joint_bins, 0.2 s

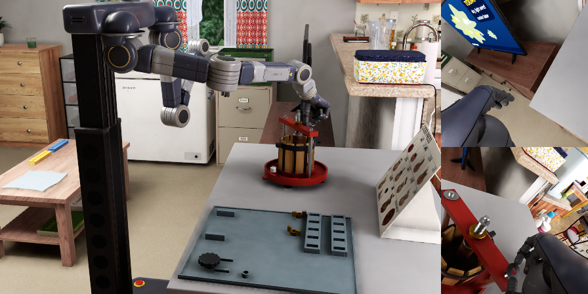R joints -3 81 -87 39 90 -48 -13, 640 106 232, 0 -1 -100, 60 80 -1, 11, tips 16 28 107, 18 64 107, 6 44 66, -10 42 59, -21 41 54. L joints 45 9 17 135 0 -111 -1, 238 451 254, 0 -10 -100, -48 -87 9, 96, tips 15 12 123, 21 -106 124, 4 -106 125, -13 -107 122, -28 -104 102. Torso joints 698. Base. Camera 629 -1590 715, -18 93 -32, 98 18 -1

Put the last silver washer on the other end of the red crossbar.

127 128 128 127 128 128 128 23 128 127 128 127 129 129 128 128 128 128 128 128 128 128 128 128 128 128 127 128 128 128 255 128 128 128 128 128 128 128 128 128 128 128 128 128 128 128 128 128 128 128
